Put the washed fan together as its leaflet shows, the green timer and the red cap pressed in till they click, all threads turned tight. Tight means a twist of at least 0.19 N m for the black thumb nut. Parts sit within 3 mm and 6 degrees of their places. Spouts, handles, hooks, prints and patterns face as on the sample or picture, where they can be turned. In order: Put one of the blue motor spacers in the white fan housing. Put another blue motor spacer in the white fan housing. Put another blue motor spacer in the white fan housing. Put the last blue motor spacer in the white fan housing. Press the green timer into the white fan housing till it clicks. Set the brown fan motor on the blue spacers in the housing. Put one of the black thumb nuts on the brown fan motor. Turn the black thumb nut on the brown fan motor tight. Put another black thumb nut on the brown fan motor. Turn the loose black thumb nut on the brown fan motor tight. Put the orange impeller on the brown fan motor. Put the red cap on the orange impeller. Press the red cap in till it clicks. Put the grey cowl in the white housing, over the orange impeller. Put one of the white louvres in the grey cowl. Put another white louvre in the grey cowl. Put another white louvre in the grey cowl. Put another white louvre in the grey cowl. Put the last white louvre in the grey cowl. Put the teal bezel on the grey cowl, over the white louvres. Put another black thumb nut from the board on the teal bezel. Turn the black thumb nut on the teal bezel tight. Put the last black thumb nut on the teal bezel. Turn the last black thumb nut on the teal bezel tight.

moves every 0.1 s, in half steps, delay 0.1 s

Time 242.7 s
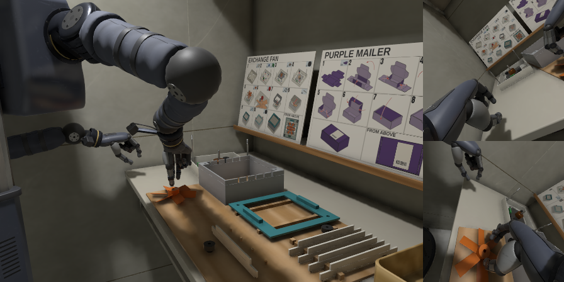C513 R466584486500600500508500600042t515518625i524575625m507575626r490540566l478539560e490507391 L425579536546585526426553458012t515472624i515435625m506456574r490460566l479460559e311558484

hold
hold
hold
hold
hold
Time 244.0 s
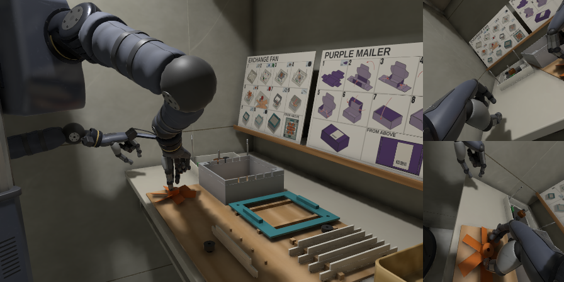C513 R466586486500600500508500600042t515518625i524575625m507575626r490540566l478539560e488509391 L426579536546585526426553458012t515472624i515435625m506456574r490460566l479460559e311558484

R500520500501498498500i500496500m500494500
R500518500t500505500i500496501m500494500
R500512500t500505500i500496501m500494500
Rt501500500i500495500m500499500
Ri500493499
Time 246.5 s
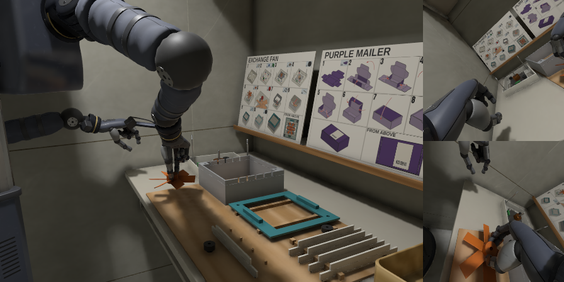C513 R466578486501600500507500600025t514526624i524566625m506565625r490542556l478542551e487499390 L426567536546585526426553458012t515472624i515435625m506456574r490460566l479460559e311545484

R505450503
R513436506
R523444521
R536462540
R546480564500504500500e495560520
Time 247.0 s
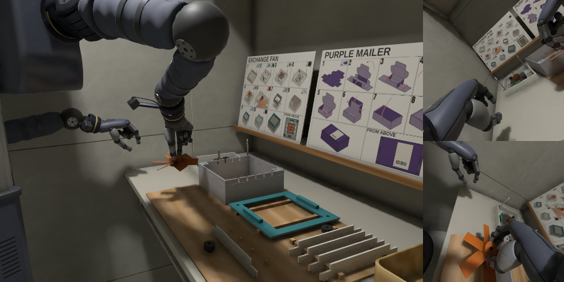C513 R470565489501600500507500600025t514526624i524566625m506565625r490542556l478542551e494487394 L426567536546585526426553458012t515472624i515435625m506456574r490460566l479460559e311545484

R546494581500506500500e470620528
R545500594500504500500e476626557
R548498605500504500500e491604585
R554498612500506500500
R556498615503506499500
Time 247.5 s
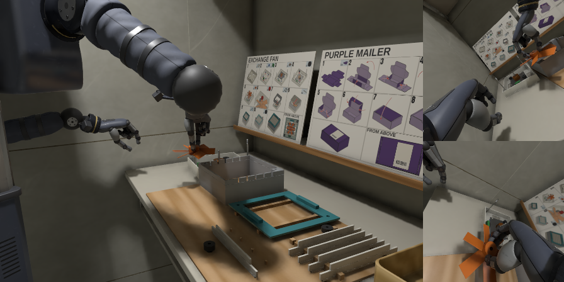C513 R483563513500600499511501599025t514526624i524566625m506565625r490542556l478542551e491512407 L426567536546585526426553458012t515472624i515435625m506456574r490460566l479460559e311545484

R555498613503506499500
R556496611501506498500
R553496605501506498500
R548498596501506498500
R537506573
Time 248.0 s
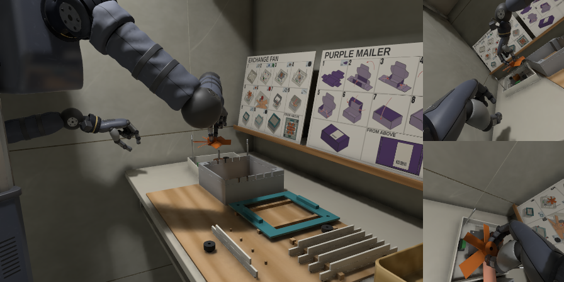C513 R497563544500600499516501599025t514526624i524566625m506565625r490542556l478542551e491525438 L426567536546585526426553458012t515472624i515435625m506456574r490460566l479460559e311545484

R525516544
R513526518503504499500
R507530504
R501524498
R500510500501500498500
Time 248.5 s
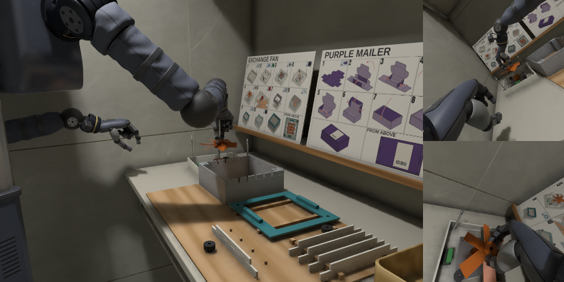C513 R502569552500600500518500598025t514526624i524566625m506565625r490542556l478542551e490526450 L426567536546585526426553458012t515472624i515435625m506456574r490460566l479460559e311545484

hold
hold
hold
hold
R500502500496504500500
R499506502493506501500
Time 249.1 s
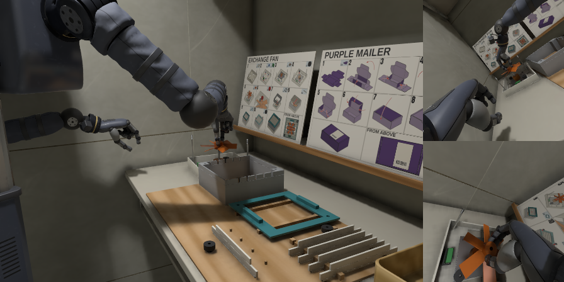C513 R502570552501600499518500598025t514526624i524566625m506565625r490542556l478542551e489527449 L426567536546585526426553458012t515472624i515435625m506456574r490460566l479460559e311545484

R501510503493504501500
R502514501
R500520500
R498528499
R498530499
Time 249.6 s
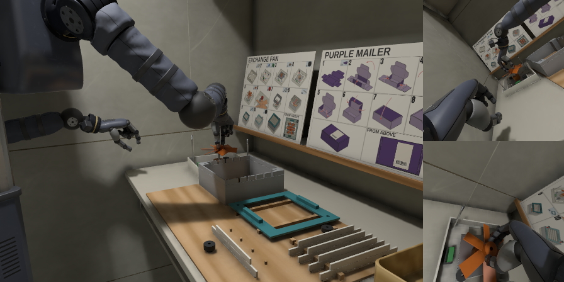C513 R502574552500600495521505598025t514526624i524566625m506565625r490542556l478542551e488527452 L426567536546585526426553458012t515472624i515435625m506456574r490460566l479460559e311545484

R500530500t501512497i499494498m501495498
R500524500t500504499i500498499m500498499
R500516500t500499500i500501500m500501500
R500508500t500498500i500502500m499502500
Rt500497500i500503500m500503500
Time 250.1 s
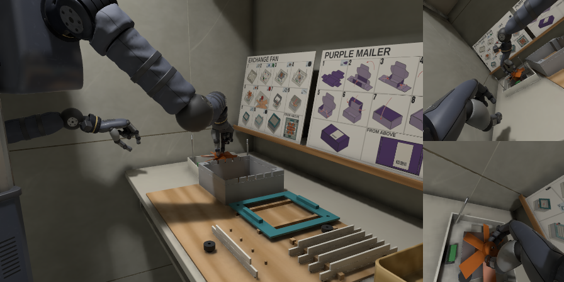C513 R502581552500600495521504598027t514524624i524567625m506566625r490542556l478542551e486529452 L426567536546585526426553458012t515472624i515435625m506456574r490460566l479460559e311545484

Rt500496500i500504500m500504500
Rt501492500i500507500m500508500r500500503l500498504
Rt501492500m500507500r500499504l500499503
Rr500498507l501498506
Rt500499500r500500504
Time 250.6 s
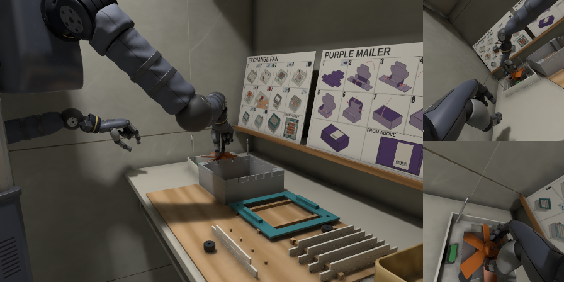C513 R502581552500600495521504598043t515516624i524575625m506574625r490542559l478540554e486529452 L426567536546585526426553458012t515472624i515435625m506456574r490460566l479460559e311545484

Rt500502500m501501500r500500504l500500503
R500496500r500500502l500500502
R500484500r500500502
R500468500t500504500i500496500m500496500r500499502l501499502
R501454494500504500500t500505500i500495500m500495500
